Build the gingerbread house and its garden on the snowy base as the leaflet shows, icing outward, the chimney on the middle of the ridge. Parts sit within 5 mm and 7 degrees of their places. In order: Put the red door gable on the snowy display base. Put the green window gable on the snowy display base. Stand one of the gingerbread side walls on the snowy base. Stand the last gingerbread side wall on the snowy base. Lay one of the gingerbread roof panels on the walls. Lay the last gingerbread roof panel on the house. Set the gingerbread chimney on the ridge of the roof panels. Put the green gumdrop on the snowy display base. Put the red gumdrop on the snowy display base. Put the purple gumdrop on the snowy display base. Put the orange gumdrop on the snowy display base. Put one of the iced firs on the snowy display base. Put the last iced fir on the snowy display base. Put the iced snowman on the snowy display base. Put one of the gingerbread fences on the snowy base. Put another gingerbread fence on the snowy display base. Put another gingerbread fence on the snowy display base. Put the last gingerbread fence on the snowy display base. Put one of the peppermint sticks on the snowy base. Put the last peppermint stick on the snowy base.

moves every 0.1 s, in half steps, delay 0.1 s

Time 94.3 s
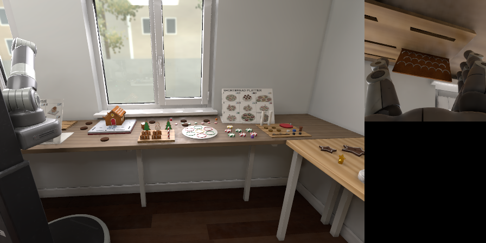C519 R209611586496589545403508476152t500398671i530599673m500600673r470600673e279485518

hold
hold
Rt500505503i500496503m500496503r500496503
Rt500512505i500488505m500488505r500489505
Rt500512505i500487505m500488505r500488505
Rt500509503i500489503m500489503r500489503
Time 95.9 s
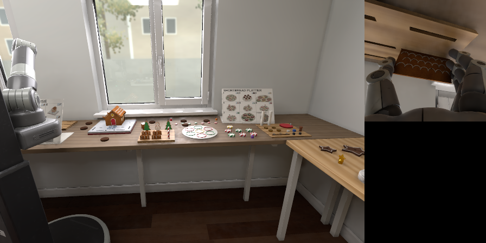C519 R209611586496589545403508476129t500413676i530565678m500565678r470581678e278486518

Rt500513502i500494500m500494500r500484502
Rt500513502i500494500m500494500r500483503
Rr500482503
Rt500510501
hold
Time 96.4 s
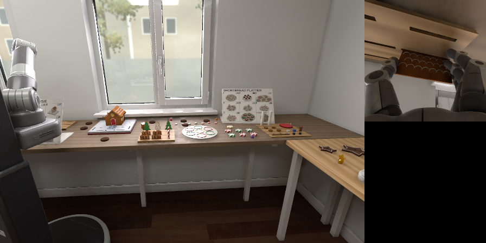C519 R209611586496589545403508476115t500421677i530558679m500558679r470581677e278486518

R500498500
R500492500
R502480499
R506462500501502502500r500482503
R513446500499504503500
R528432502495508506500
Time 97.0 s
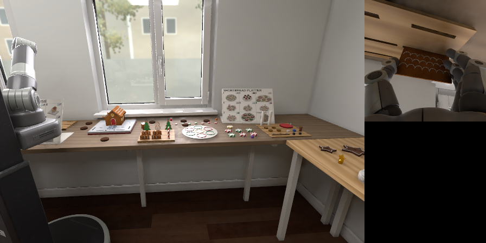C519 R210607586496589545403508476114t500421676i530558679m500558679r470580677e280484517

R547428504493514511500
R569432506492518515500
R582440508490520516500
R590450508488522516500
R594456506489524518500
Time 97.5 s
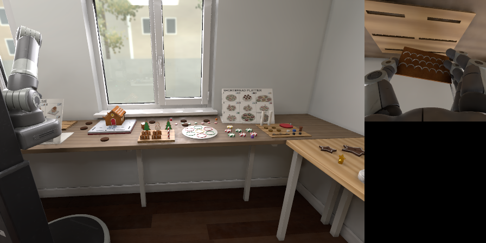C519 R226587587491591540401494492114t500421676i530558679m500558679r470580677e301469510

R598464505486524517500
R602470506486524517500
R603476508486526517500e579484478
R602478506486526515500
R604482505484526515500
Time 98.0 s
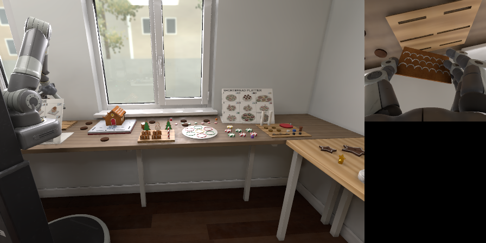C519 R251579589485593533403480514114t500421676i530558679m500558679r470580677e318463503

R604484505484526515500
R605488507484526515500
R607490507484526515500
R607492507483526514500
R604494505483526514500
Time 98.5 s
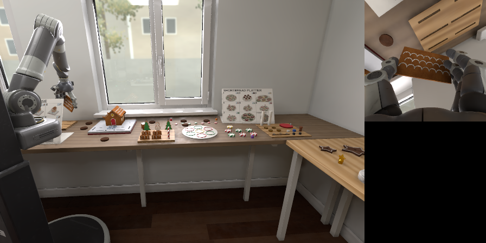C519 R283575590478595524415470543114t500421676i530558679m500558679r470580677e339462496

R604498505483526514500
R605498507481528512500
R604500505480528510500
R604502505480528510500e549524504
R602504506478530511500
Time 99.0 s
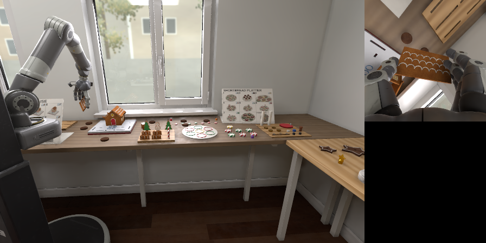C519 R312574592472595514434470569114t500421676i530558679m500558679r470580677e352467495

R605506507478530511500
R603510508478530511500
R602514506476532510500
R596518506475530508500
R583522506477528507500
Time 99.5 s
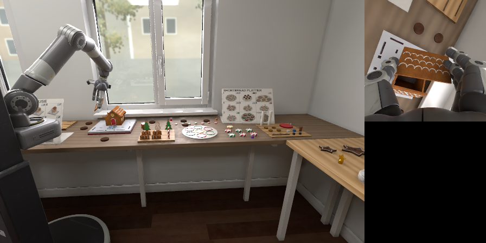C519 R340577593464593503461482590114t500421676i530558679m500558679r470580677e363476501

R562526504483522505500
R542530502488516502500
R521526502494508500500
R507518502
R500510500500500500500
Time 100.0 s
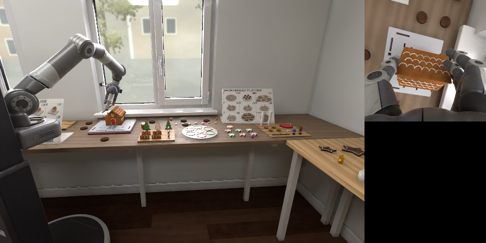C519 R353583594461592497476493597114t500421676i530558679m500558679r470580677e367483505

hold
hold
R500498500
hold
R500502500499500498500
R502504499
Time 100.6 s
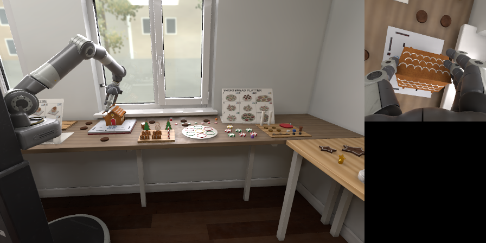C519 R353585594461592497476493597114t500421676i530558679m500558679r470580677e368484506

R502506499501500496500
R502508499
R500508500501500497500
R500510500
R500510500
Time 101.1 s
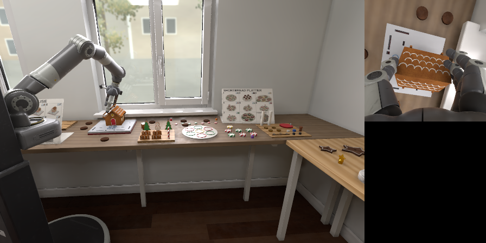C519 R354587594463593497475493597114t500421676i530558679m500558679r470580677e367484506

R500510500t500508502r500482503
R500508500
R499508498
R499508498
R500506500
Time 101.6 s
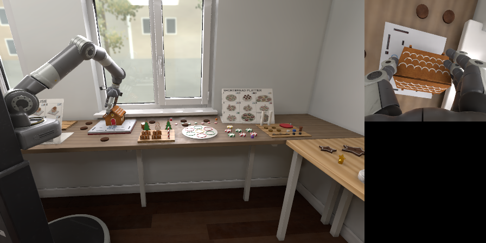C519 R353590594463593497475493597115t500420676i530558679m500558679r470579677e367485507

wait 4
R500502500t500504501r500491502
Rt500499500r500500501
R500500500t500499500i500502500m500502500r500501500
Rt500498500i500503500m500503500r500502500
Rt500497500i500505500m500505500r500503500
Rt500494500i500513500m500513500r500505501
